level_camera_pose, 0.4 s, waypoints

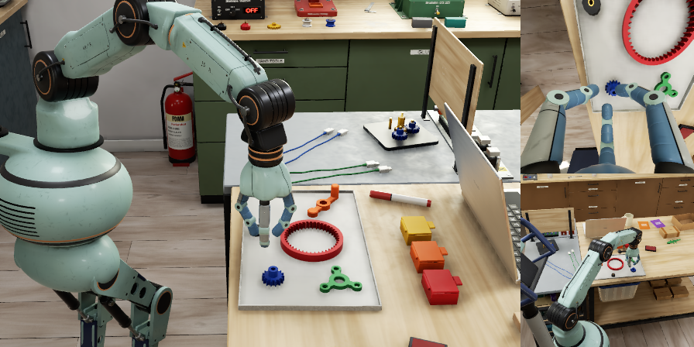R 8 651 960, 0 100 -1, 84 0 -54, 29, tips 0 -23 147, 19 11 146, -20 11 147. Base. Camera 1621, 0 48 88, 100 0 0
R502663490500600499584500446029t500500500i500500500m500500500 B500500500

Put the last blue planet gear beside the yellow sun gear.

R505664483500600500584500446029 B499500500
